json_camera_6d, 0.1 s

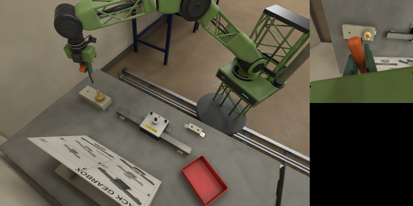R -308 -143 769, -3 58 81, 98 20 -10, 17. Base. Camera 763, 4 -59 -81
{"arm": {"position": [-0.308, -0.143, 0.769], "rotation": [0.216, -0.787, 0.577, 0.976, 0.195, -0.099], "gripper": 0.017}, "base": [0.000, 0.000, 0.000]}

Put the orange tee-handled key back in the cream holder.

{"arm": {"position": [-0.346, -0.154, 0.782], "rotation": [0.422, -0.726, 0.543, 0.906, 0.360, -0.223], "gripper": 0.000}, "base": [0.000, 0.000, 0.000]}
